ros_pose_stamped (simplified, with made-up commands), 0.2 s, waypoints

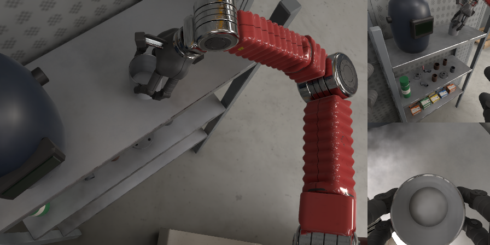R 405 -546 488, 47 9 -88, 18 -98 0, 59, tips 19 -38 146, 18 37 146, -18 37 146, -18 -39 147. L 448 112 658, 19 -91 -37, -98 -20 0, 126, tips 18 74 147, 18 -74 147, -18 -74 147, -18 74 147. Camera 345 -240 1197, -5 -29 -96, -98 -16 10
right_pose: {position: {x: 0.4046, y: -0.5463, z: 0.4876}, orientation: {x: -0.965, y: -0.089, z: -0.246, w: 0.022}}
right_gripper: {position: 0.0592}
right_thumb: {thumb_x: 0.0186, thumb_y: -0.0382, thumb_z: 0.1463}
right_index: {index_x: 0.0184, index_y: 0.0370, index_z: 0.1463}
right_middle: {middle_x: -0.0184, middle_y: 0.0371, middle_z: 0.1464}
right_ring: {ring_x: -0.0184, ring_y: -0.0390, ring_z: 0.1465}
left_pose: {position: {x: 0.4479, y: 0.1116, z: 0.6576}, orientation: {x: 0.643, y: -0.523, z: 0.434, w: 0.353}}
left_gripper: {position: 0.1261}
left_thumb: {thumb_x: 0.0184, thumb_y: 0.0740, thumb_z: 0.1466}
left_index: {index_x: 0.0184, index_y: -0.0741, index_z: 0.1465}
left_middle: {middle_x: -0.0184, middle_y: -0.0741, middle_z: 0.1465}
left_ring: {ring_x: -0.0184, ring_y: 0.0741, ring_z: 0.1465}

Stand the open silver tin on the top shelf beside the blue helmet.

right_pose: {position: {x: 0.4040, y: -0.5468, z: 0.4820}, orientation: {x: -0.966, y: -0.090, z: -0.243, w: 0.022}}
right_gripper: {position: 0.0442}
right_thumb: {thumb_x: 0.0185, thumb_y: -0.0267, thumb_z: 0.1445}
right_index: {index_x: 0.0184, index_y: 0.0208, index_z: 0.1436}
right_middle: {middle_x: -0.0184, middle_y: 0.0208, middle_z: 0.1440}
right_ring: {ring_x: -0.0184, ring_y: -0.0213, ring_z: 0.1437}
left_pose: {position: {x: 0.4483, y: 0.1119, z: 0.6574}, orientation: {x: 0.643, y: -0.523, z: 0.435, w: 0.352}}
